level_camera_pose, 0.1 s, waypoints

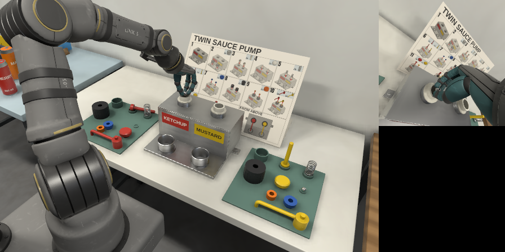R -5 457 786, 0 100 0, 76 0 65, 7, tips 13 29 104, 20 48 105, 6 50 105. Base. Camera 616, 1 60 80, 100 -2 0
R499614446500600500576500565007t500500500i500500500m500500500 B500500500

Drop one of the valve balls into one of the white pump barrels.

R499614447500600500575500566009t500499500i500501500m500501500 B500501500
